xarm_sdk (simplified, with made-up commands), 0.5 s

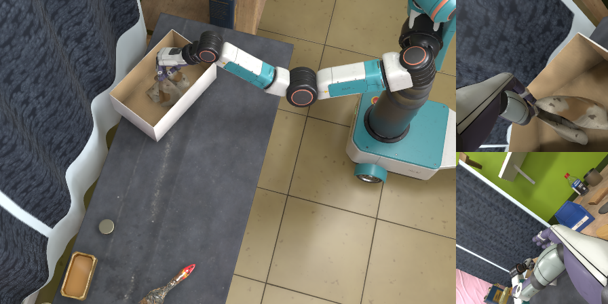R 481 -42 1122, 28 96 6, 96 -27 -8, 93, tips 15 -10 122, 21 103 119, 4 105 123, -13 105 119, -28 101 98. L 828 348 852, 21 33 -92, -98 14 -17, 0, tips 15 -41 122, 21 -53 121, 4 -47 123, -12 -48 120, -28 -50 106. Camera 413 1184 2512, 8 -35 -93, -96 -26 1
right.set_servo_cartesian([481.5, -41.8, 1122.2, -51.9, -84.5, -54.2])
right.set_gripper_position(850)
right.move_thumb(14.8, -9.7, 122.0)
right.move_index(21.3, 103.4, 119.1)
right.move_middle(3.9, 105.1, 122.9)
right.move_ring(-12.6, 105.4, 119.5)
right.move_little(-28.4, 101.5, 98.4)
left.set_servo_cartesian([828.3, 348.1, 852.0, -169.6, 20.5, -94.2])
left.set_gripper_position(0)
left.move_thumb(15.2, -41.4, 122.3)
left.move_index(21.0, -53.4, 120.7)
left.move_middle(3.5, -47.4, 123.1)
left.move_ring(-12.4, -47.6, 119.8)
left.move_little(-28.0, -50.3, 106.3)

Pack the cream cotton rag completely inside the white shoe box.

right.set_servo_cartesian([481.4, -41.6, 1122.2, -51.4, -84.5, -54.6])
left.set_servo_cartesian([827.2, 347.7, 779.8, -174.5, 19.6, -95.9])
left.set_gripper_position(3)
left.move_thumb(21.7, -81.2, 94.6)
left.move_index(19.4, -30.0, 109.6)
left.move_middle(5.8, -34.4, 115.5)
left.move_little(-27.9, -50.5, 106.3)
